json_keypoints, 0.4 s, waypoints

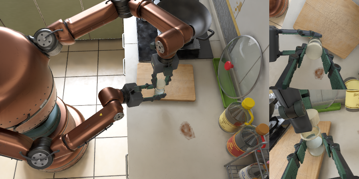R 565 474 82, 39 83 -41, 91 -42 0, 45. L 566 473 168, 0 -1 -100, 54 84 0, 43. Camera 844 -4 1071, -33 36 -87, 74 67 0
{"right": {"points": [518.6, 374.2, 130.9, 535.5, 487.2, 82.0, 594.2, 459.9, 82.2]}, "left": {"points": [565.8, 473.9, 287.6, 583.1, 499.8, 167.4, 548.7, 446.6, 167.7]}}

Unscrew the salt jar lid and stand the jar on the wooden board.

{"right": {"points": [518.8, 374.1, 131.0, 539.8, 485.2, 82.0, 590.5, 461.7, 82.2]}, "left": {"points": [621.0, 425.3, 285.4, 638.9, 444.9, 165.2, 602.8, 404.2, 165.5]}}
